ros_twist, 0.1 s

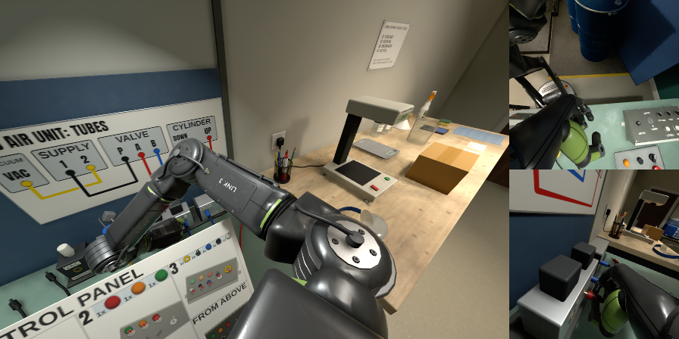R 499 -208 42, 30 -31 -90, -33 -92 21, 1, tips 13 35 106, 18 58 109, 7 45 63, -10 43 56, -22 42 50. L 397 301 353, 57 39 -73, 82 -13 56, 12, tips 18 -28 106, 17 -66 108, 7 -44 74, -10 -40 66, -21 -39 60. Base. Head -56 36. Camera 67 -70 577, 45 -67 -59, -83 -56 0

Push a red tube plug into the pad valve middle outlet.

right_twist: {linear: {x: 0.000, y: 0.001, z: 0.004}, angular: {x: 0.08, y: 0.12, z: 0.02}}
right_gripper: {position: 0.000}
right_thumb: {thumb_x: 0.000, thumb_y: 0.000, thumb_z: 0.000}
right_index: {index_x: 0.000, index_y: 0.000, index_z: 0.000}
right_middle: {middle_x: 0.000, middle_y: 0.000, middle_z: 0.000}
right_ring: {ring_x: 0.000, ring_y: 0.000, ring_z: 0.000}
right_little: {little_x: 0.000, little_y: 0.000, little_z: 0.000}
left_twist: {linear: {x: 0.001, y: -0.004, z: 0.001}, angular: {x: 0.00, y: 0.00, z: 0.00}}
left_gripper: {position: 0.012}
left_thumb: {thumb_x: 0.000, thumb_y: 0.000, thumb_z: 0.000}
left_index: {index_x: 0.000, index_y: 0.000, index_z: 0.000}
left_middle: {middle_x: 0.000, middle_y: 0.000, middle_z: 0.000}
left_ring: {ring_x: 0.000, ring_y: 0.000, ring_z: 0.000}
left_little: {little_x: 0.000, little_y: 0.000, little_z: 0.000}
cmd_vel: {linear: {x: 0.000, y: 0.000}, angular: {z: 0.00}}
head: {pan: 0.00, tilt: 0.00}
